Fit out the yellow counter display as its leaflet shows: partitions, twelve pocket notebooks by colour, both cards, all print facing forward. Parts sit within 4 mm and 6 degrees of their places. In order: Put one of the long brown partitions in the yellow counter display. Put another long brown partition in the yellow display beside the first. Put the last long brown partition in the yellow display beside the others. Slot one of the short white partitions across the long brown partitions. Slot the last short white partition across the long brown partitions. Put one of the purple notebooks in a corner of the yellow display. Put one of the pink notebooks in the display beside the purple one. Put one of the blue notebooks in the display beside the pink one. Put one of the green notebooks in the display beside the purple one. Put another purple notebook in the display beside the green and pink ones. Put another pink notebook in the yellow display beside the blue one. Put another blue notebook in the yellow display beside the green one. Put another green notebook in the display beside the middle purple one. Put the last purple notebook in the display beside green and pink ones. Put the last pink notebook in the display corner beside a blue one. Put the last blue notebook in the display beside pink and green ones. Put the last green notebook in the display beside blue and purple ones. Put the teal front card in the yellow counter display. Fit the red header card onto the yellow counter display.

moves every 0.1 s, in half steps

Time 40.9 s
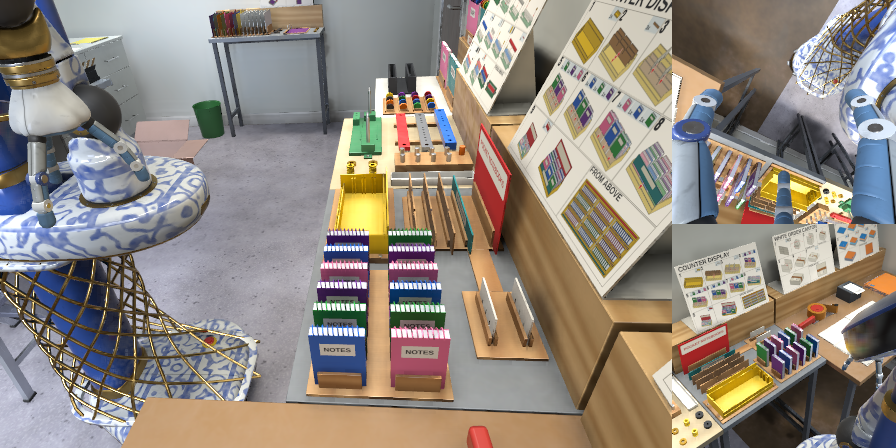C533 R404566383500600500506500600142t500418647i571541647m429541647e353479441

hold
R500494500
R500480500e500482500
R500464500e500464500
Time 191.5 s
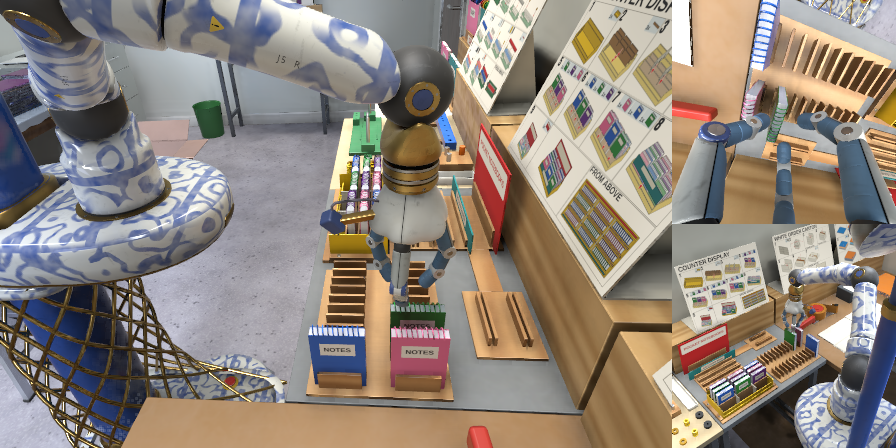C533 R518590352500600503530497595037t500473647i523513647m477513647e442503350

R517526441496466500500
R510534472496482500500
R506538493
R500530500
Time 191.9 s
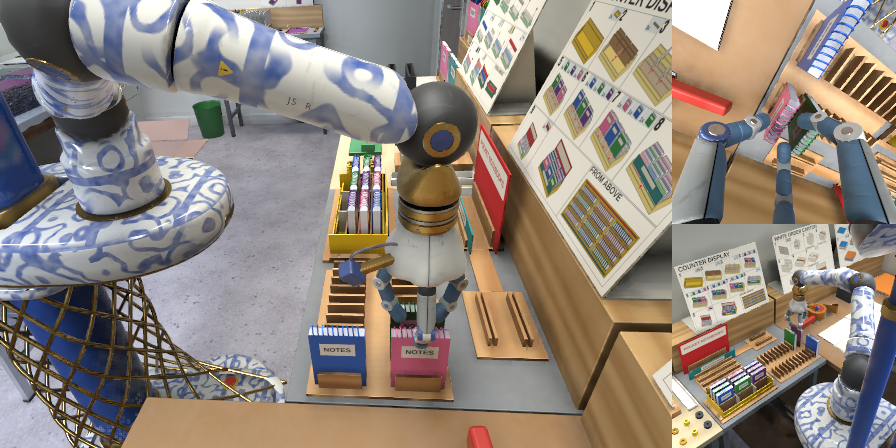C533 R521597340500600501508500600037t500473647i523513647m477513647e444509347

R499522498
R501512497
R502508499
hold
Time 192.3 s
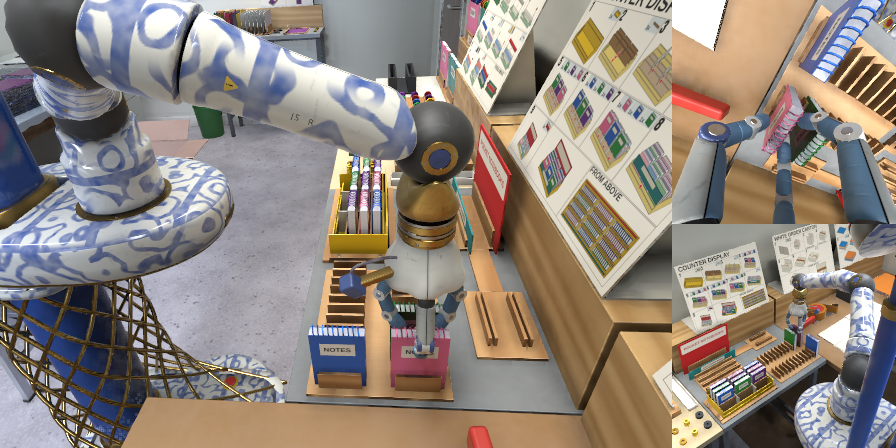C533 R521601340500600500508500600037t500473647i523513647m477513647e445511347

hold
hold
Rt500505501i495497500m505497500
hold
Rt500505502i495497500m505497500
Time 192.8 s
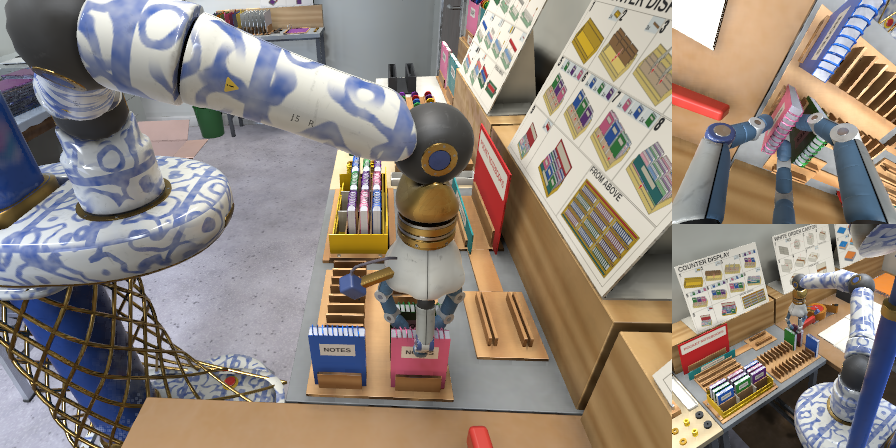C533 R521601340500600500508500600028t500478648i519511647m481511647e445511347

Rt500507500i495497499m505497499
Rt500508499
Rt500510498m502499500
Rt500510498i497498500m503498500
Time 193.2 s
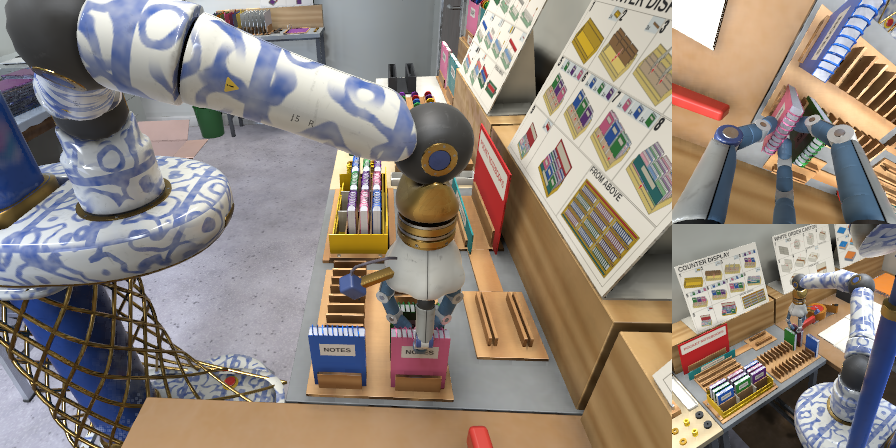C533 R521601340500600500508500600021t500483648i516510647m484510647e445511347

Rt500510497i496496499m504496499
Rt500512495i495493498m505493498
Rt500515494i495490497m505490497
Rt500516492i495488496m505489496
Rt500517491
R500496500
R500474500
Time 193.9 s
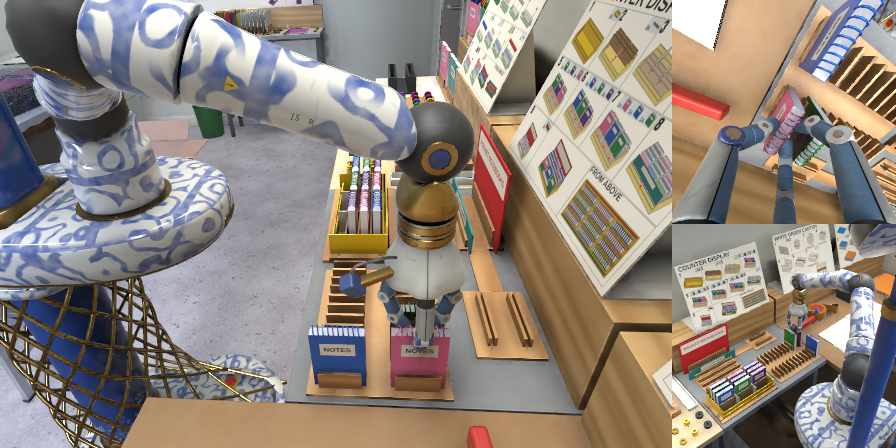C533 R521600340500600500508500600019t500485648i515511648m485511648e445510347

R500444500
R500414500e484468509
R500396500
R499394498
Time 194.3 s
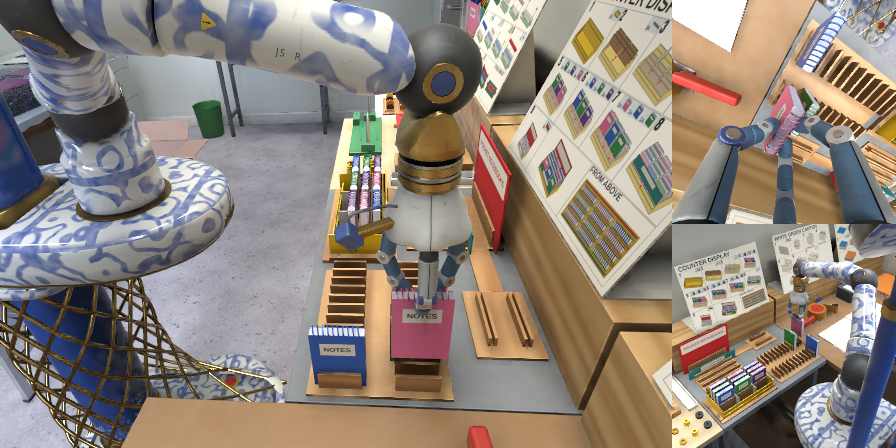C533 R521585340500600500508500600019t500485648i515511648m485511648e442504349

R500400504500502500500
R495428526500508500500
R491456551503518501500
R483480585503530501500
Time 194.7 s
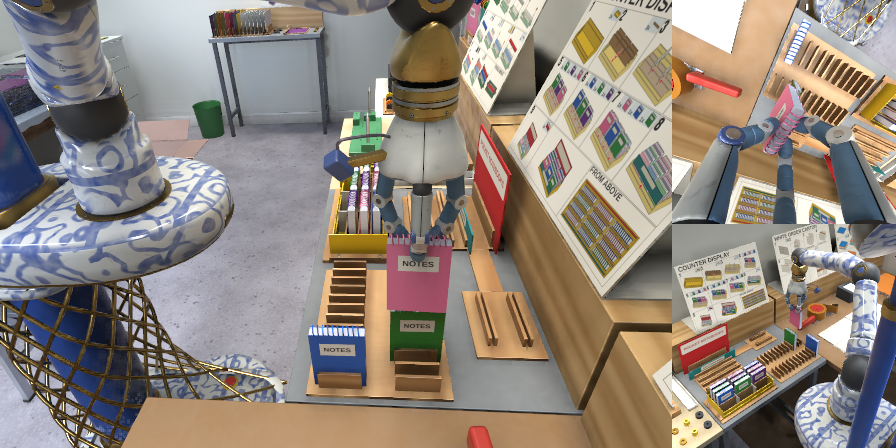C533 R520569345501600500515500599019t500485648i515511648m485511648e440495354

R476494611503540501500e482452531
R475498623503546501500e485452537
R474500627504548500500e488452546
R474500627504546500500e491454553
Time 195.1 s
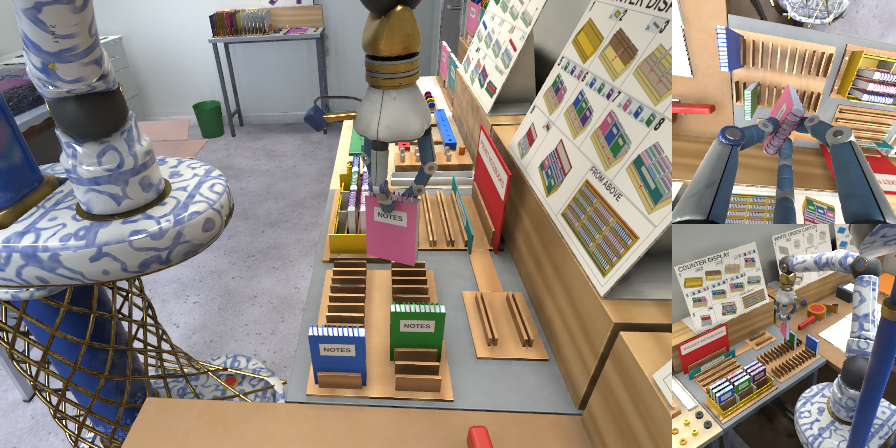C533 R515569373501600501549498587019t500485648i515511648m485511648e437485362

R474500627504546500500e495458556
R473500625504546498500e497460557
R474500627502546499500e501464560
R474500627502546499500
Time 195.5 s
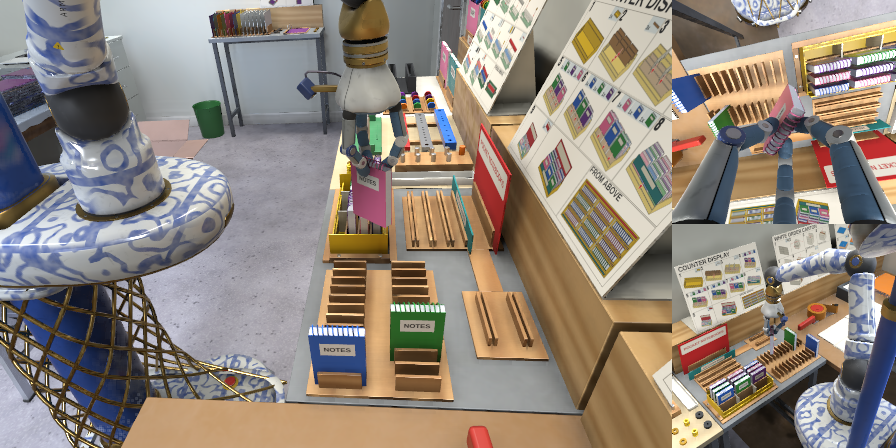C533 R510569400503600501575497566019t500485648i515511648m485511648e436476375

R476500626504546498500
R475500625504546498500
R474500627504546498500
R475500629504546498500
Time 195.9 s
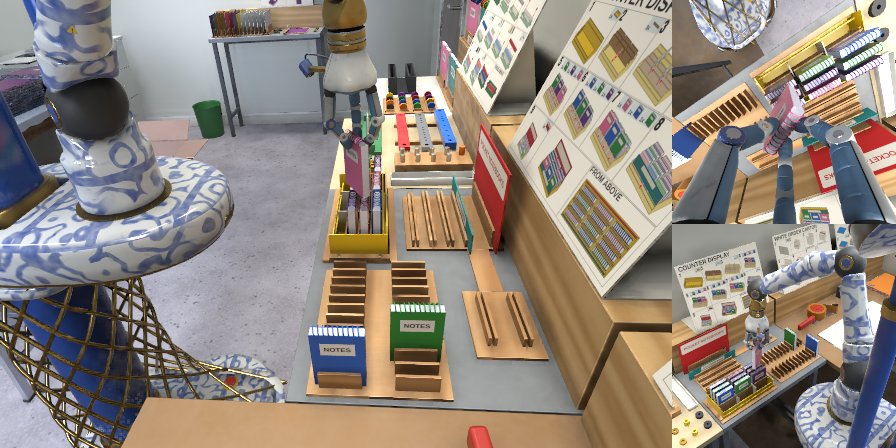C533 R505569426505600501592495538019t500485648i515511648m485511648e437470390

R474498627502546499500e515494559
R475498625502546499500
R476500622502546499500
R478504615501542497500
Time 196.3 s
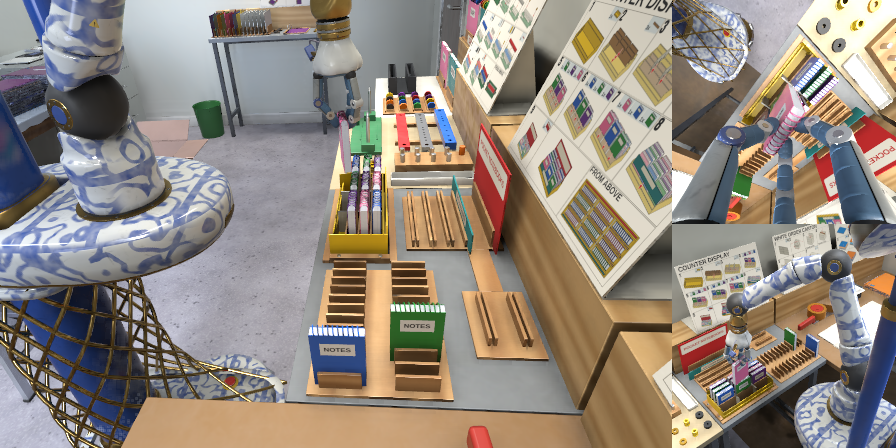C533 R500569453506600499600494505019t500485648i515511648m485511648e441470403

R481514601501536497500
R491536568502522499500
R501558539502510499500
R505562517e541526509
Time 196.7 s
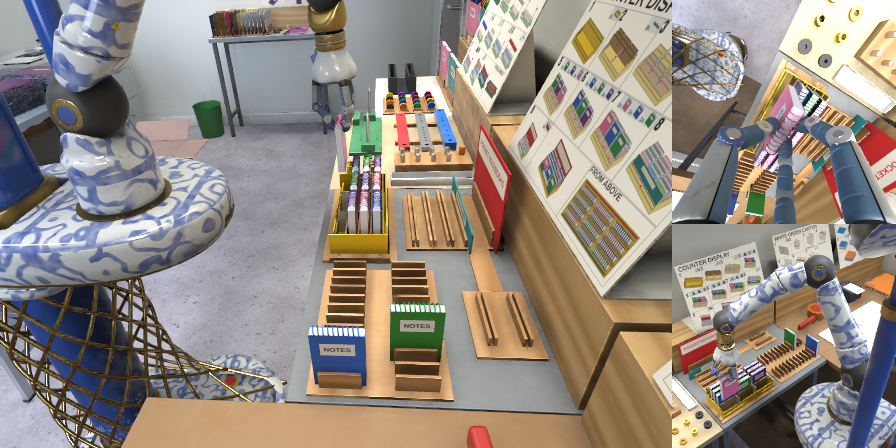C533 R499578466507600499599493491019t500485648i515511648m485511648e448474413

R506550509
R503534503
R501518502
hold
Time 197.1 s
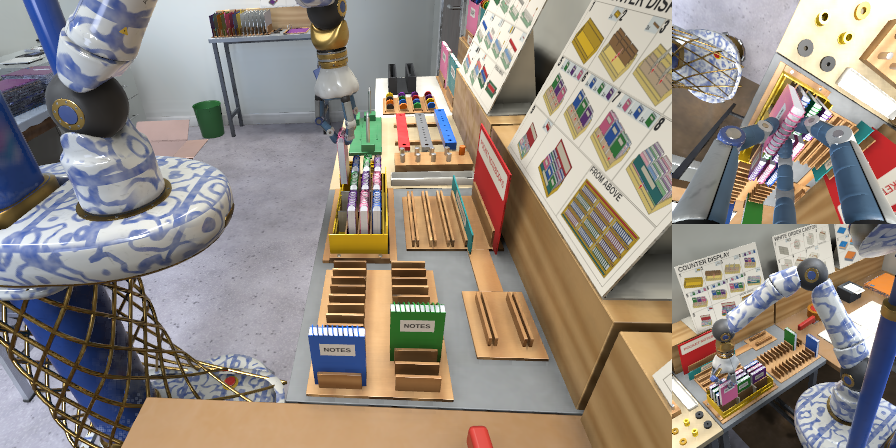C533 R499585467507600499599493491019t500485648i515511648m485511648e453477414

R500502500
hold
hold
hold
R497506499503500497500
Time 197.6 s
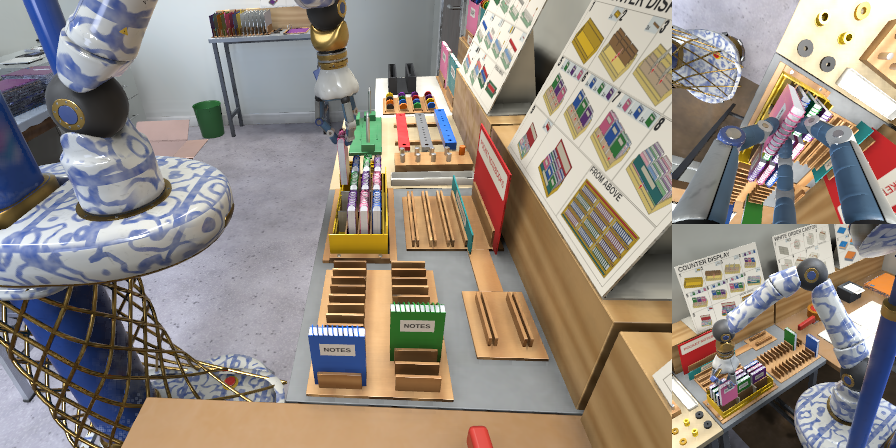C533 R499585467507600499599493491019t500485648i515511648m485511648e453477414

R494514496505500491500
R496516495
R497514497
R499512498
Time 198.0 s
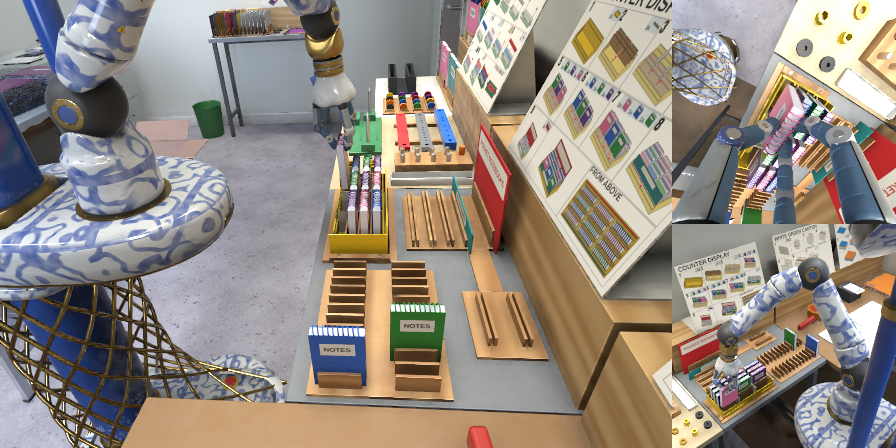C533 R499588466511599501599489491019t500485648i515511648m485511648e452477414

R499512498498500501500
R500516500
R501524502496500500500
R502532504
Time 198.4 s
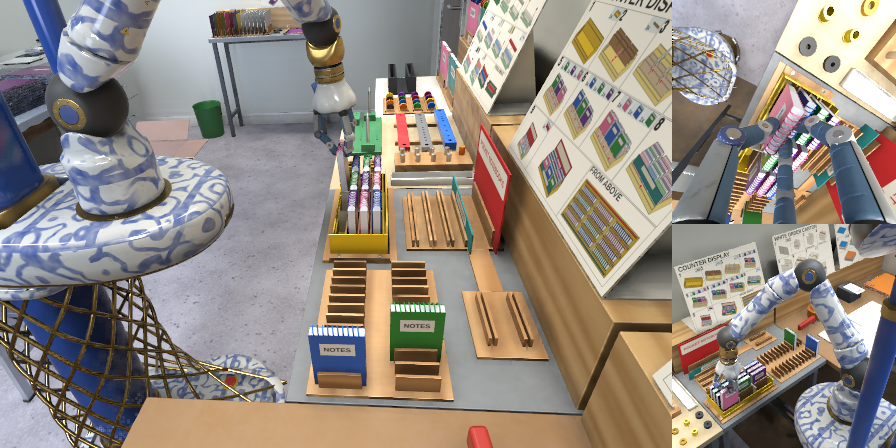C533 R499592466511599500599489491019t500485648i515511648m485511648e454478416

R500534504
R501534502
R500530500
R501524502
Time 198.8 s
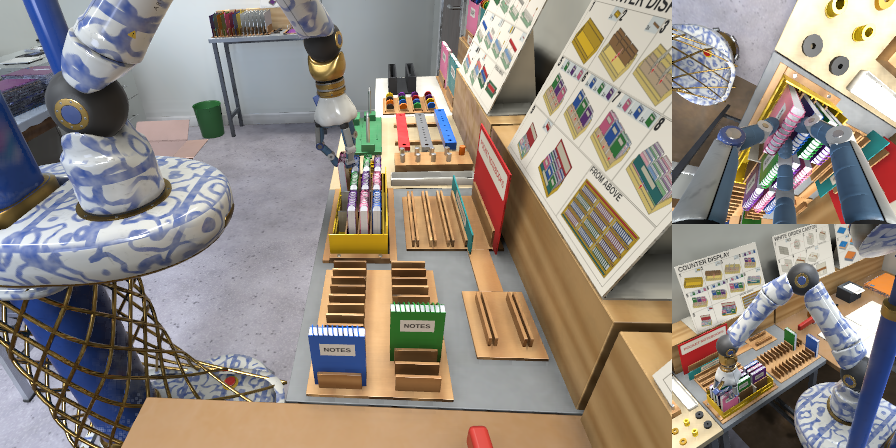C533 R499598466511599499599489491019t500485648i515511648m485511648e458482418

R500516500
hold
hold
R500502500
hold
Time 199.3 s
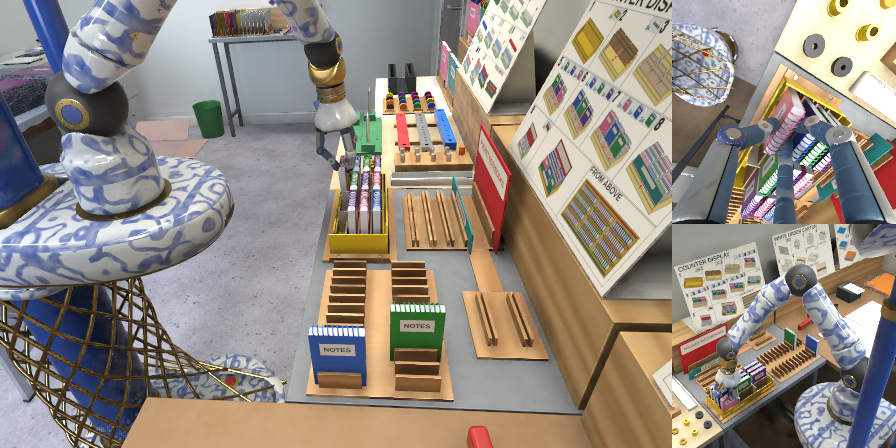C533 R499601467511599499599489491019t500486648i515511648m485511648e459482419

Rt500502499i495493497m504494497
R500504500t500501500i499497499m501497499
Rt500501500i501500500m499500500
Rt500500499i502501500m498501500
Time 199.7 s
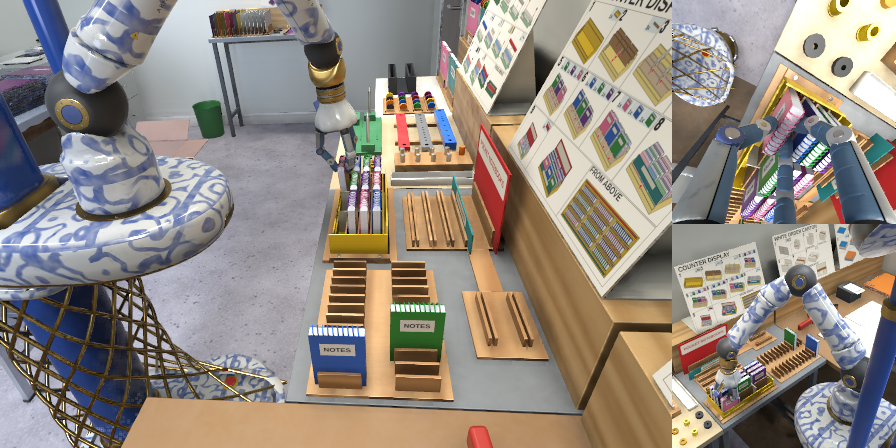C533 R499601467511599499599489491020t500483649i515511647m485511647e459483419

Rt500500499i503502500m497502500
R500496500t500499499i503501500m497501500
R500486500t500494499i506502500m494502500
R502466499t500488499i509503500m491503500
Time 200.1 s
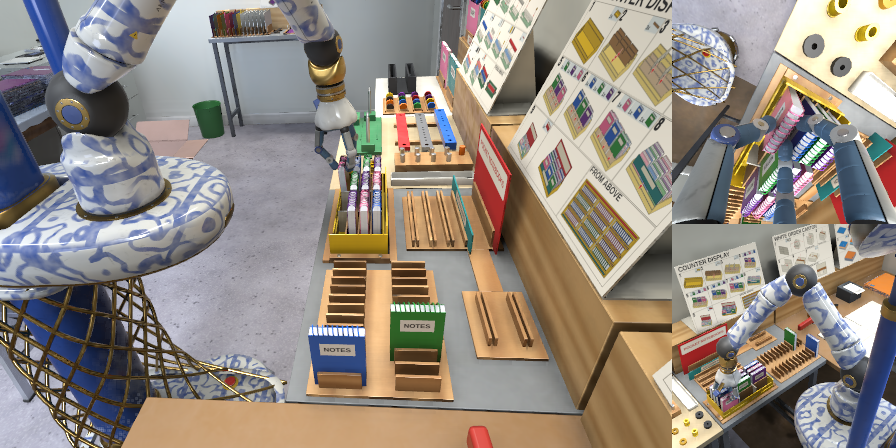C533 R499600467511599499599489492030t500479647i520513647m480513647e459482419

R501450493500498500500t500491499i507502499m494502499
R499450466501488502500t500496499i503501499e476476456
R498464432501476502500i499499500m501499500e474478437
R499482397499464503500t500501500i498499500
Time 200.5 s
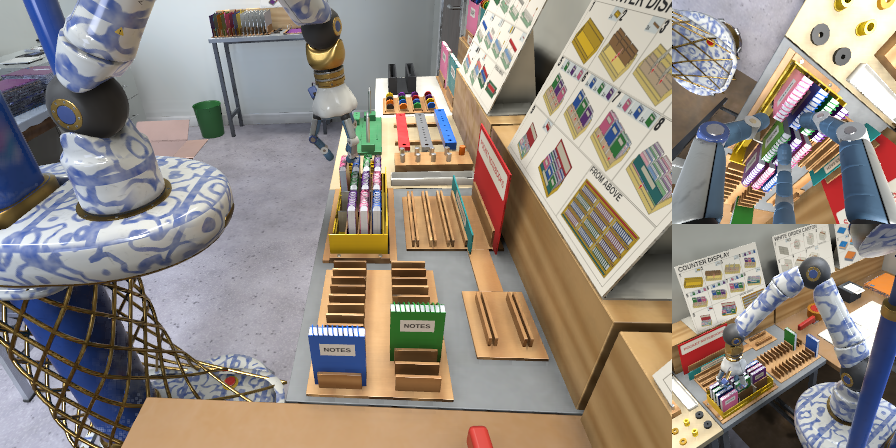C533 R499591460511599500599489500040t500473646i524514647m476515646e453477411

R498494378500456504500
R497500372500452504500
R498500369499452503500e469498409
R498500367497452503500e467504408
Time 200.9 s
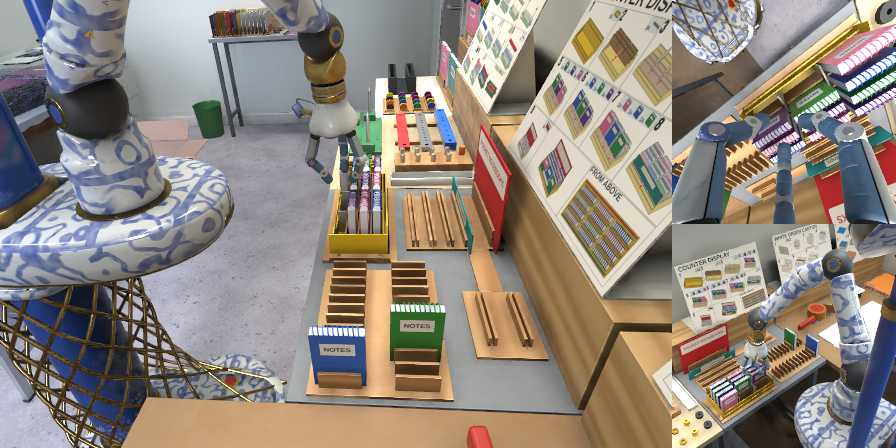C533 R498590430508600503593492537037t500473647i523514647m477514647e446474393

R498500367497452503500
R498502369497452503500
R498500369497452503500
R496500370497452503500e461524421
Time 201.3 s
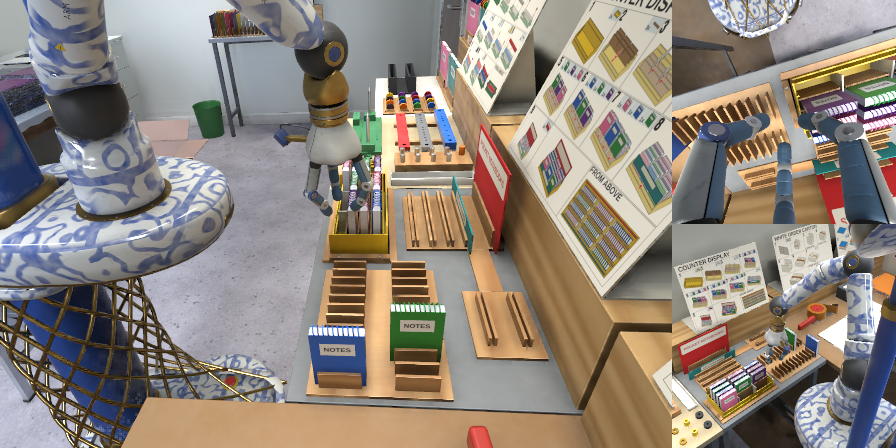C533 R497591402504600504575494566037t500473647i523514647m477514647e438477375

R498500367496450502500e459528422
R498500369496452502500e460532428
R499500371496452502500e463534435
R498502369494452500500e465536441
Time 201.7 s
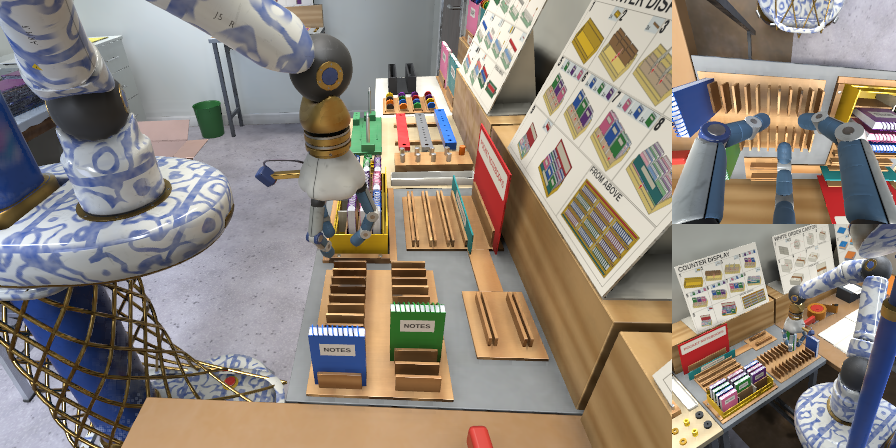C533 R496591378502600504551496586037t500473647i523514647m477514647e429484359

R498502367494452500500
R498500369494452500500
R498502380496456500500
R499514408496466500500
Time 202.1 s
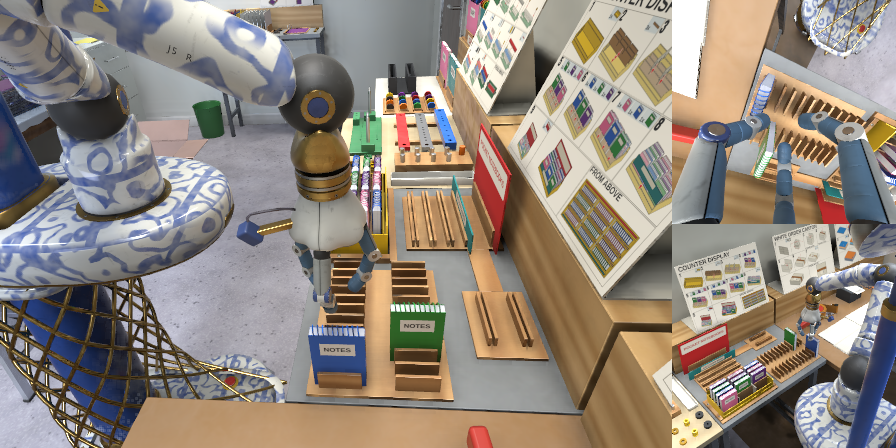C533 R495591348501600502516498599037t500473647i523514647m477514647e422492348

R500526442496478500500
R502534473
R501536493498496501500e510522487
R502530499e507518491
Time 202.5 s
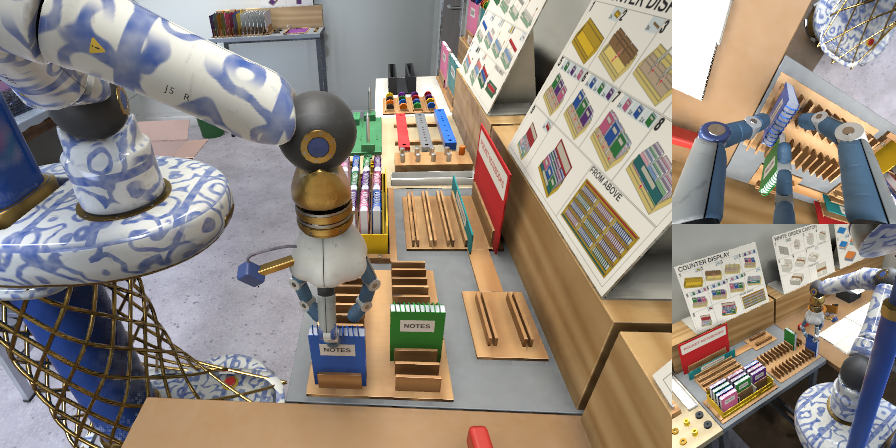C533 R495597343500600500509500600037t500473647i523514647m477514647e423498344

R502522499e506512493
R499512498
R499508498
R500504500
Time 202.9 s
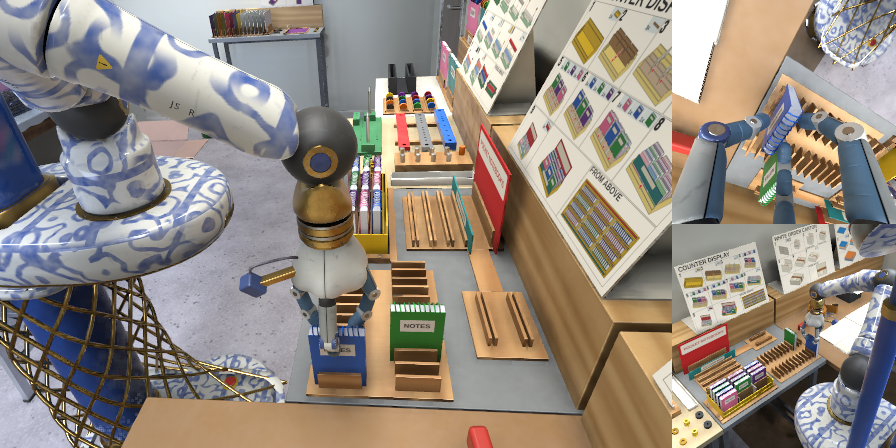C533 R495601342500600500508500600037t500473647i523514647m477514647e423500343

hold
hold
hold
Rt500506501i496497501m504497501
Rt500505502
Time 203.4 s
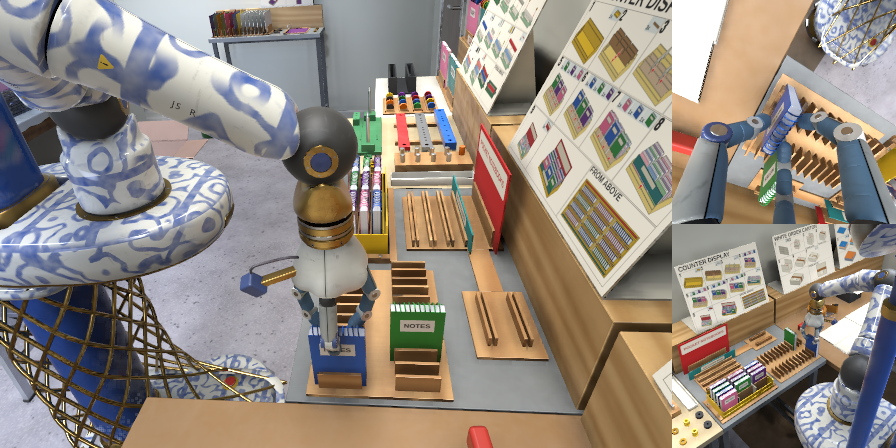C533 R495601342500600500508500600033t500476647i521513647m479513648e424499343

Rt500505501i495497500m505497500
Rt500508500i494497499m505497499
Rt500509499
Rt500509498m503498499
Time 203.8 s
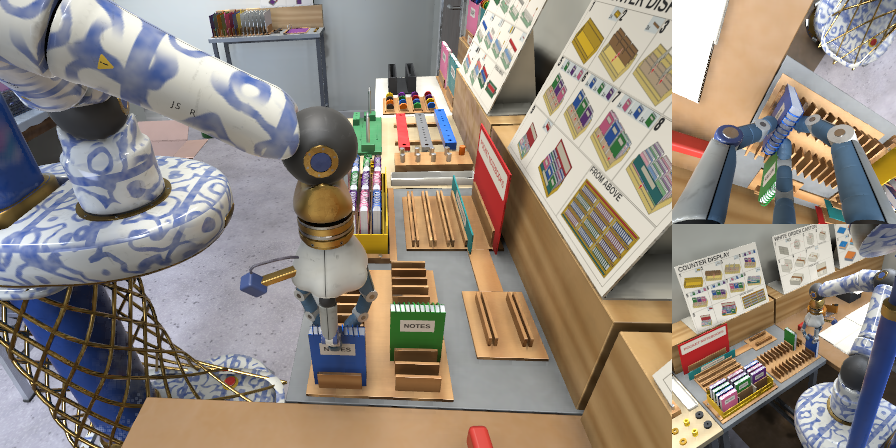C533 R495601342500600500508500600022t500482648i517511647m483511647e424499343

Rt500511497i497496499m504497499
Rt500513495i495494498m506494498
Rt500514494i495492497m506492497
R500500500t500516492i495489496m506490496
Rt500516491i495488495m505488495
Rt500517491
R500494500
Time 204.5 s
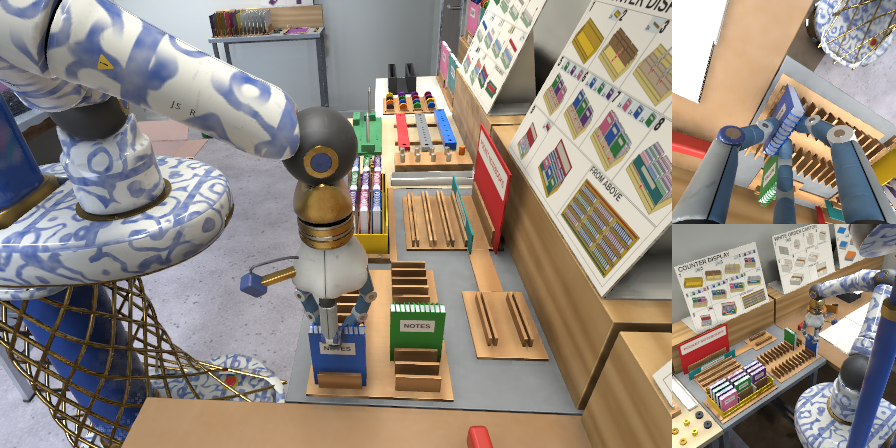C533 R495601342500600500509500600019t500485648i516511647m484511647e424500343

R500472500
R500444500
R500414500
R500394500e473458524
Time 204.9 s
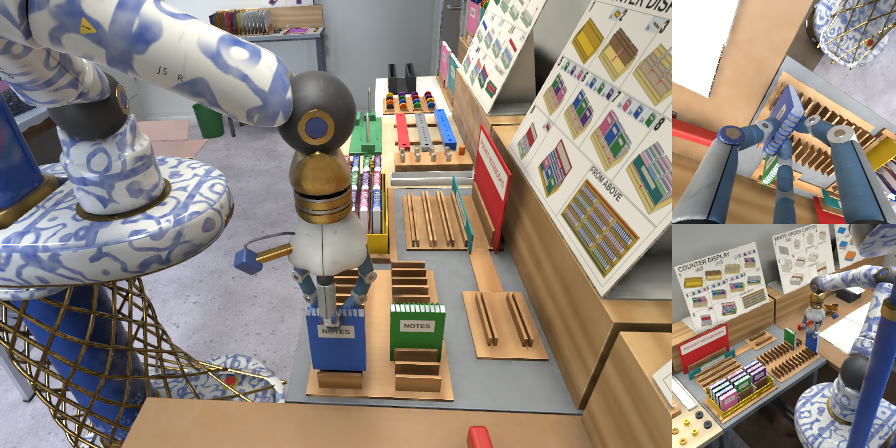C533 R495590342500600500509500600019t500485648i516511647m484511647e421494346

R498392501e475462523
R500402504500502500500e480466525
R500430526501512502500
R500458554503526501500
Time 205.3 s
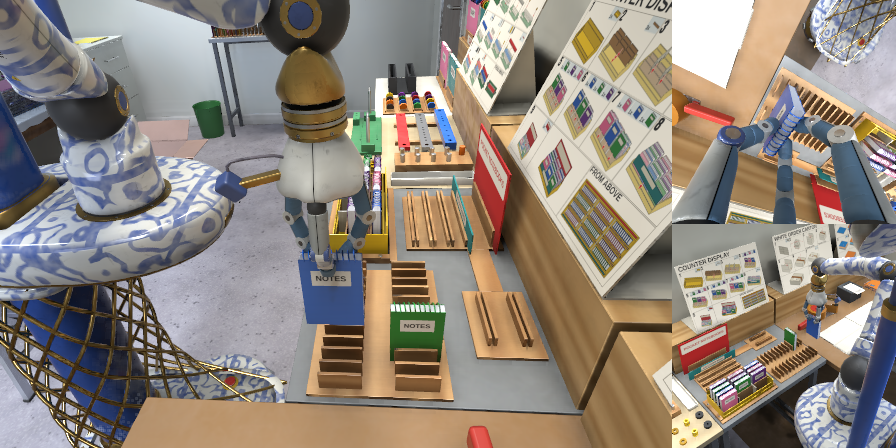C533 R495571344500600500512500599019t500485648i516511647m484511647e417486351

R500482591503540501500
R500496617504552500500
R498500628504556500500
R499500630504558498500e515458563
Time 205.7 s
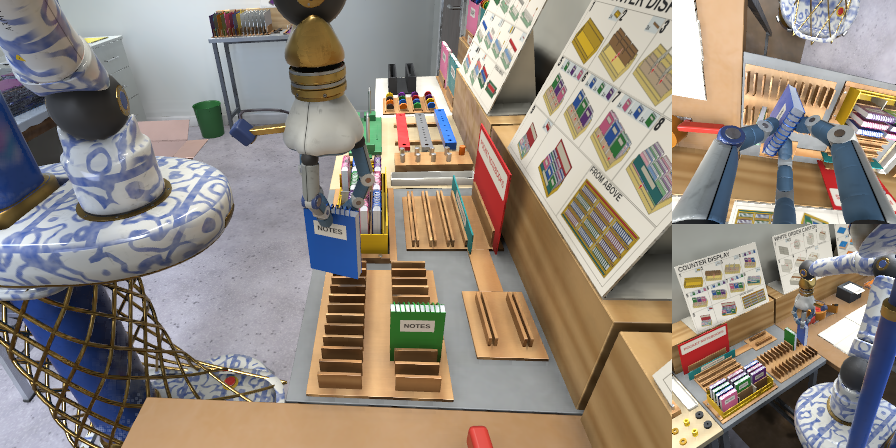C533 R495569367501600501545499589019t500485648i516511647m484511647e419477363

R499500630504560498500e516462567
R499500630504558498500e519466568
R500502632504558498500
R498502633504558498500
